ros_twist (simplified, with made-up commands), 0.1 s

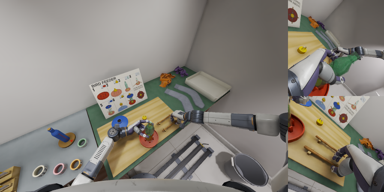R 493 -242 50, 0 0 -100, 83 55 0, 20, tips 15 29 124, 24 64 125, 6 64 125, -10 40 66, -22 39 59. L 389 -38 136, -38 -93 -4, -93 38 2, 70, tips 17 -4 125, 25 -88 126, 7 -88 125, -10 -42 57, -22 -41 52. Base. Head -1 47. Camera 130 -1 731, 68 -1 -73, -1 -100 0

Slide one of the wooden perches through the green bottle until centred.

right_twist: {linear: {x: -0.002, y: -0.001, z: -0.033}, angular: {x: 0.00, y: 0.00, z: 0.00}}
right_gripper: {position: 0.019}
right_thumb: {thumb_x: 0.000, thumb_y: 0.000, thumb_z: 0.000}
right_index: {index_x: 0.000, index_y: 0.000, index_z: 0.000}
right_middle: {middle_x: 0.000, middle_y: 0.000, middle_z: 0.000}
right_ring: {ring_x: 0.000, ring_y: 0.000, ring_z: 0.000}
right_little: {little_x: 0.000, little_y: 0.000, little_z: 0.000}
left_twist: {linear: {x: 0.011, y: 0.035, z: 0.003}, angular: {x: 0.00, y: -0.04, z: 0.00}}
left_gripper: {position: 0.079}
left_thumb: {thumb_x: -0.008, thumb_y: -0.010, thumb_z: 0.001}
left_index: {index_x: 0.000, index_y: 0.000, index_z: 0.000}
left_middle: {middle_x: 0.000, middle_y: 0.000, middle_z: 0.000}
left_ring: {ring_x: 0.000, ring_y: 0.000, ring_z: 0.000}
left_little: {little_x: 0.000, little_y: 0.000, little_z: 0.000}
cmd_vel: {linear: {x: 0.000, y: 0.000}, angular: {z: 0.00}}
head: {pan: 0.00, tilt: 0.00}
